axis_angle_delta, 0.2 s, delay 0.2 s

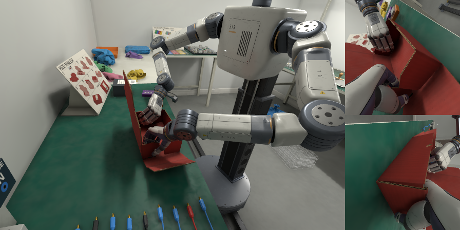R 521 -109 23, 69 -19 -70, 21 98 -6, 5, tips 15 33 124, 21 53 125, 4 54 125, -13 52 122, -27 52 109. L 564 103 26, 42 -8 -91, 17 99 0, 0, tips 14 -40 123, 17 -52 125, 4 -52 125, -12 -51 121, -27 -52 109. Base. Camera 773 555 496, -45 -73 -52, -87 49 6

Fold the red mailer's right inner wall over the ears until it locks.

right position: -0.1 -0.3 0.1; rotation: -0.02 -0.99 0.14 2.6; gripper: 0.0; thumb: 0.0 0.2 0.0; index: 0.0 -0.1 0.0; middle: 0.0 -0.1 0.0; ring: 0.0 -0.1 0.0; little: 0.0 -0.1 0.0
left position: 0.1 -0.1 -0.2; rotation: 0.70 0.41 0.59 0.1; thumb: 0.6 -3.5 -2.0; index: 0.2 2.4 -1.2; middle: 0.1 1.0 -0.5; ring: 0.0 0.4 -0.2; little: -0.1 0.0 0.0
base: 0.0 0.0 0.0
